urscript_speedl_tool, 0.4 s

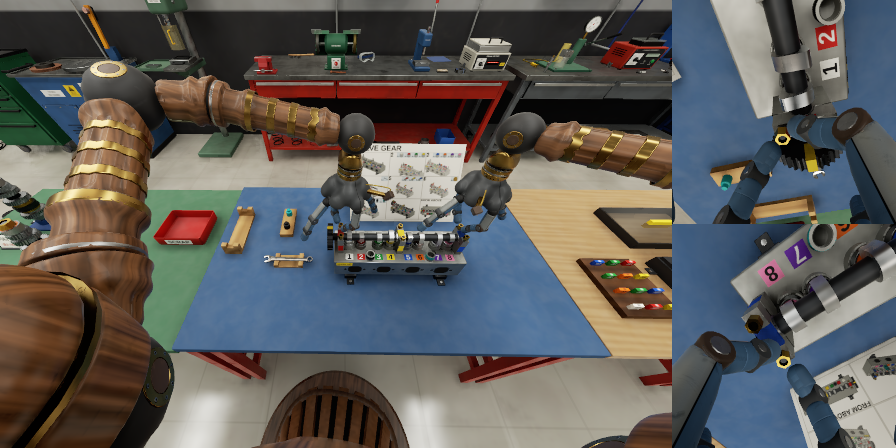R 382 509 454, -1 100 0, -18 0 98, 17, tips 0 -18 178, 134 0 167, 0 18 178, -132 0 169. L 15 511 457, -9 100 0, 50 5 -86, 17, tips 0 18 178, 127 0 172, -1 -19 178, -122 0 174. Base. Head 10 48. Camera 690, 0 75 66, 100 0 0

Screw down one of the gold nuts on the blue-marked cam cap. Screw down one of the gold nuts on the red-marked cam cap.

speedl(in_tool([-0.001, 0.000, 0.006, 0.01, -0.01, -1.71]), a=5) # right
rq_move(231) # right
set_thumb([0.000, 0.000, 0.000]) # right
set_index([0.013, 0.000, -0.012]) # right
set_middle([0.000, 0.000, 0.000]) # right
set_ring([-0.014, 0.000, -0.013]) # right
speedl(in_tool([0.001, 0.000, 0.002, 0.00, 0.01, -1.09]), a=5) # left
rq_move(232) # left
set_thumb([0.000, 0.003, 0.000]) # left
set_index([0.025, 0.000, -0.019]) # left
set_middle([0.000, 0.000, 0.000]) # left
set_ring([-0.031, 0.000, -0.023]) # left
set_base([0.000, 0.000, 0.000])
set_head([0.00, 0.00])
